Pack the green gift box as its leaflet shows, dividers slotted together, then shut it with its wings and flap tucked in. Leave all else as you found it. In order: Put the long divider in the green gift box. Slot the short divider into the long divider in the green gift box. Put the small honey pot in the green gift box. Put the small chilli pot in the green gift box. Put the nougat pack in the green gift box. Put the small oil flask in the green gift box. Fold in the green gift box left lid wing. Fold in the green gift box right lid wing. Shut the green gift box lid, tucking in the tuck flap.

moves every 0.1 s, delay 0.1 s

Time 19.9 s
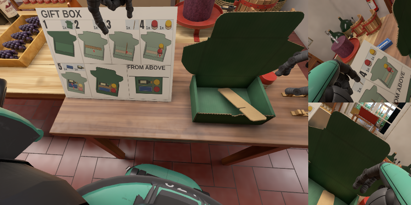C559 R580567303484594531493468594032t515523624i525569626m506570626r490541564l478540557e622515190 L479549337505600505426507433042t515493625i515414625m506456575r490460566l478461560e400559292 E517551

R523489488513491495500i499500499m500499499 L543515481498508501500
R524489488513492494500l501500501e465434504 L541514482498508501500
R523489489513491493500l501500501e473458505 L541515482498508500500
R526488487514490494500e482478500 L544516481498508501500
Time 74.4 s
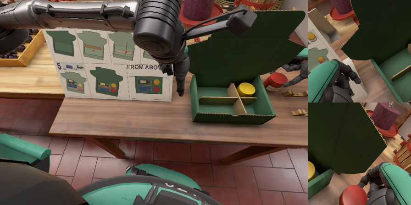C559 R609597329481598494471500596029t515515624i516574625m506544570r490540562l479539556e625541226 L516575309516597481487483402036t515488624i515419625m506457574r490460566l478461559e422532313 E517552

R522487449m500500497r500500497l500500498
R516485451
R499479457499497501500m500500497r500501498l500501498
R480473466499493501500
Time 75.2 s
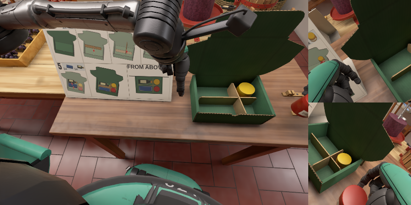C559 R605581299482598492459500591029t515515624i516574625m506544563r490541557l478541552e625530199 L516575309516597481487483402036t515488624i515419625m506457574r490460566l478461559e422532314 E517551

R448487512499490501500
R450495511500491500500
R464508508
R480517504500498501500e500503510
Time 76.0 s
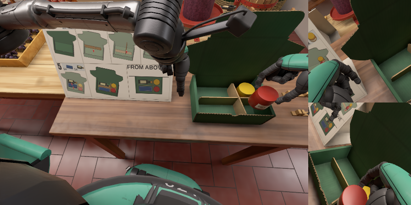C559 R577582305483598488444500583030t515515625i516574625m506545562r490543556l478542551e626535213 L516575309516597481487483402036t515488624i515419625m506457574r490460566l478461559e422532314 E517551

R500508501
R501518502501501500500
R501526501
R500530500500500500500
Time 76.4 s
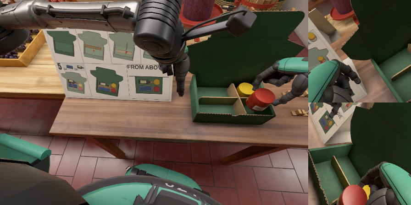C559 R577586306483598488445500583030t515515625i516574625m506545562r490543556l478542551e627536213 L516575309516597481487483402036t515488624i515419625m506457574r490460566l478461559e422532314 E517551

R499527500
R500521500
R500516499
R500512499
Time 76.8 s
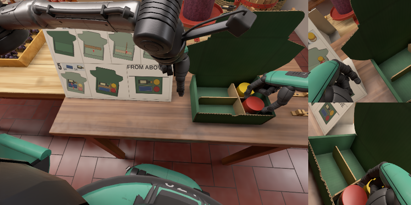C559 R577597306482598488445500583030t515515625i516574625m506545562r490543556l478542551e626539214 L516575309516597481488483402036t515488624i515419625m506457574r490460566l478461559e422532314 E517551

R500506500
R500501500
hold
hold
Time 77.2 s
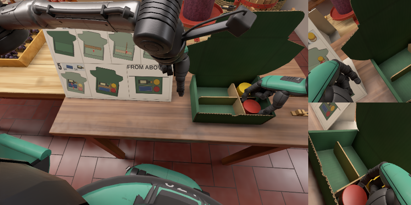C559 R577601306483598488445500583030t516515625i516574625m506545562r490543556l478542551e626540214 L516575309516597481487483402036t515488624i515419625m506457574r490460566l478461559e422532314 E517551

Rt501512499i500488498
R500498500t501500500i500499500
Rt500499500i500501500
R500497500t500499500i501502500
R500488500t500499500i501502500
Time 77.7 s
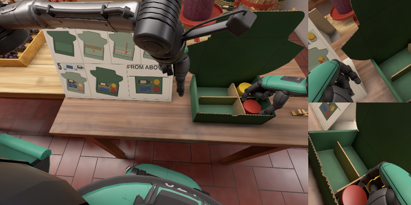C559 R577601306483598488445500583032t516513625i515576626m506545562r490543556l478542551e626540214 L516575309516597481487483402036t515488624i515419625m506457574r490460566l478461559e422532314 E517551

R501477500t500498500i501502500
R508472503503496498500t500497500i500505500m500499504r500499504l500499503
R517473506505491497500t499499500i499504500m500499506
R524480509506489497500m500500506r500498507l501498506
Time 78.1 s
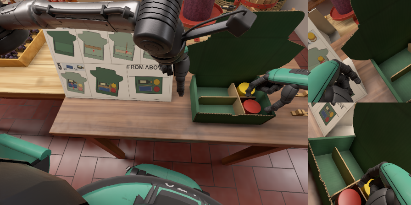C559 R579592306484598490443499582036t516511625i516579626m506544564r490542557l478542551e626538213 L516575309516597481487483402036t515488624i515419625m506457574r490460566l478461559e422532314 E517551

R528488511507488496500m500500506l501499503
R526493510508487496500t500501500m500500505r500501503l500500503
R523494508509485495500m500500504r500500502l500500502
R522495508509485495500r500500502
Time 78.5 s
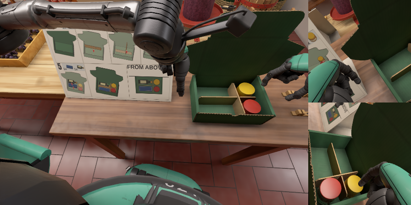C559 R590586311491600498429495570036t515511625i515581626m506544572r490541563l478540557e626537214 L516575309516597481487483402036t515488624i515419625m506457574r490460566l478461559e422533314 E517551

R522495508509485495500m500500501
R524496508509485495500r500499501l500500501
R526495509509485495500
R527495510509485495500e499499511
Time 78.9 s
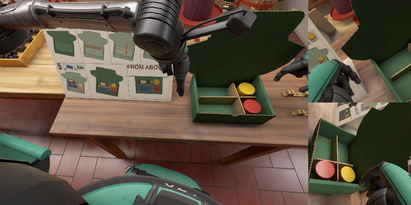C559 R600584315497599511414492551036t515511625i515581626m506544574r490541565l478540558e626538217 L516575309516597481487483402036t515488624i515419625m506457574r490460566l478461559e422532314 E517551

R527495510509485495500l501499501
R528495510509485495500
R529495510509485495500
R530494511509485495500
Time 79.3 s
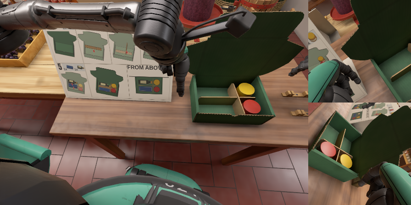C559 R612582319500597524405493530036t515511625i515581626m506544574r490540566l479539560e626539222 L516575309516597481487483402036t515488624i515419625m506457574r490460566l478461559e422533314 E517551

R531495511509485495500
R529496511509486495500
R525496510508488495500
R515497506504493496500
